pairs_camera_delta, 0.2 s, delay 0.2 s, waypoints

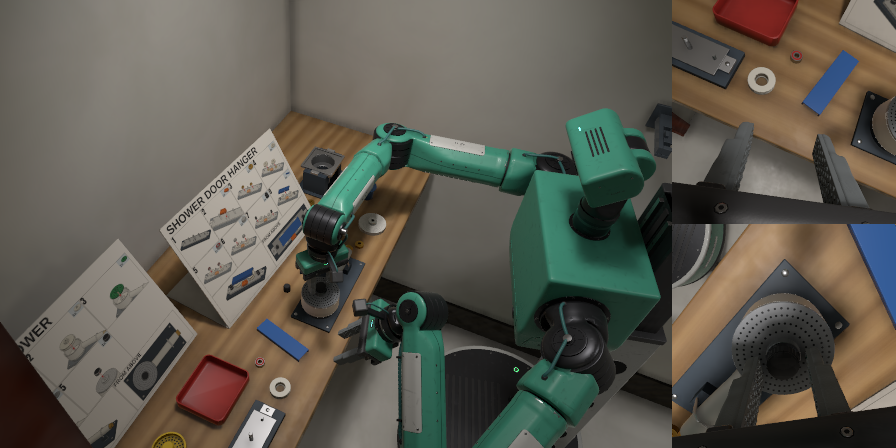R -36 143 1251, -6 68 73, -87 33 -37, 36. L 14 246 1066, -66 44 61, 16 -71 68, 50. Camera 1100, 5 -69 -72

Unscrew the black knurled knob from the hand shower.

R: position x=+0 y=+0 z=+0 rotation rx=-2.9 ry=+34.0 rz=+36.6 | L: position x=+0 y=+0 z=+0
